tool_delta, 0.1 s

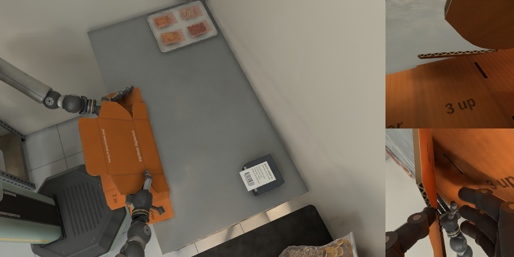R -190 1117 251, -7 44 90, -56 73 -40, 25, tips 0 -24 146, 23 19 147, 0 19 147, -23 19 146. L -264 1152 541, 94 35 0, -3 10 -99, 126, tips 0 103 125, 23 -102 129, 0 -102 129, -23 -103 128. Base. Camera 1929, 0 93 37, 100 0 0

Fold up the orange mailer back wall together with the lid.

R500504501499500504485t500515495i500503500m500503500r500503500 L490501503502498503500t500496503i500500500m500500500r500500500 B500500500
